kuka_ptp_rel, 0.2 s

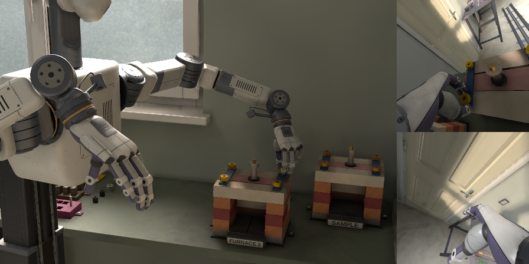R joints 99 89 -65 125 -92 88 -145, 420 -381 491, 0 0 -100, 100 0 0, 96, tips 15 -12 123, 21 106 124, 4 106 125, -13 107 122, -28 104 102. L joints 61 87 -81 71 134 -61 -83, 443 579 207, -1 0 -100, -64 77 1, 29, tips 15 -25 125, 24 -69 125, 6 -69 126, -10 -41 63, -21 -39 56. Torso joints 820. Base. Camera 929 -1181 896, -39 87 -30, 91 41 0

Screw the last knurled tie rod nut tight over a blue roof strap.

R: PTP_REL {A1 -0.04, A2 -0.08, A3 -0.04, A4 -0.09, A5 -0.06, A6 -0.02, A7 -0.01}
L: PTP_REL {A1 -2.63, A2 4.80, A3 0.06, A4 9.63, A5 -6.99, A6 15.48, A7 22.73}
L: SET_little({little_x -0.2, little_y 0.2, little_z 1.4})
